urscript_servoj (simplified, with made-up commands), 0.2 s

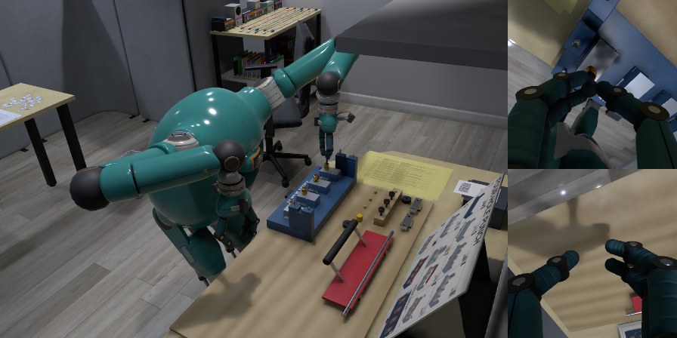R joints 123 113 -76 132 114 -94 -25, 349 -344 144, -1 -1 -100, 30 95 -1, 28, tips 0 -23 145, 12 22 146, -12 21 146. L joints 143 78 -92 134 -64 81 27, 354 154 134, 0 0 -100, 57 -82 0, 7, tips 0 12 145, 12 -12 147, -12 -13 146. Torso joints 371. Base. Camera 886 -1003 852, -50 70 -52, 84 54 -7
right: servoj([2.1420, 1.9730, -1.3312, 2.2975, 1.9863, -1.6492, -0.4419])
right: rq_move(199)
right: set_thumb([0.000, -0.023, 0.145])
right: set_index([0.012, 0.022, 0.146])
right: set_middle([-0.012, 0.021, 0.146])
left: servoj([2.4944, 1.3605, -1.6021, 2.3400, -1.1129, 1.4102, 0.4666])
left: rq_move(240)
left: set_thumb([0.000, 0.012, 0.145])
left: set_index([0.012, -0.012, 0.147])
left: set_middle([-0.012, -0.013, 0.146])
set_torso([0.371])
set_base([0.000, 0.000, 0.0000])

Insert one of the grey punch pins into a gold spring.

right: rq_move(198)
right: set_middle([-0.012, 0.022, 0.146])
left: servoj([2.4827, 1.3579, -1.6065, 2.3472, -1.1285, 1.4005, 0.4729])
left: rq_move(255)
left: set_thumb([0.000, 0.003, 0.141])
left: set_index([0.012, -0.003, 0.143])
left: set_middle([-0.012, -0.004, 0.143])
